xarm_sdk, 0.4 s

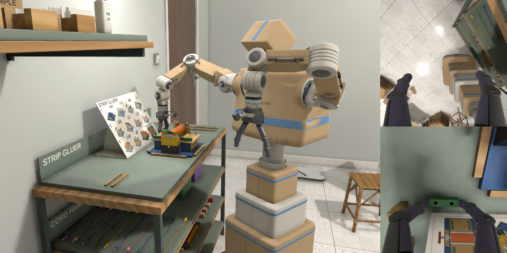R 234 -613 835, 0 0 -100, 82 58 0, 55, tips 0 -36 146, 0 35 146. L 391 219 995, 0 0 -100, 0 -100 0, 126, tips 0 75 146, 0 -74 147. Base. Camera 1231 992 1354, -58 -78 -24, -80 60 -1
right.set_servo_cartesian([234.4, -613.2, 835.5, -179.9, 0.1, 125.3])
right.set_gripper_position(368)
right.move_thumb(0.0, -35.8, 145.9)
right.move_index(0.0, 35.4, 146.0)
left.set_servo_cartesian([391.3, 219.3, 994.9, -180.0, 0.1, 0.0])
left.set_gripper_position(850)
left.move_thumb(0.0, 74.6, 146.0)
left.move_index(0.0, -74.0, 146.6)
base.move(0.0, 0.0, 0.0)

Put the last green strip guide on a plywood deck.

right.set_servo_cartesian([232.8, -609.6, 846.5, -179.9, 0.1, 125.3])
right.set_gripper_position(267)
right.move_thumb(0.0, -21.1, 142.8)
right.move_index(0.0, 16.3, 142.4)
left.set_servo_cartesian([391.1, 219.2, 995.0, -180.0, 0.1, 0.0])
base.move(-0.2, -0.1, 0.0)
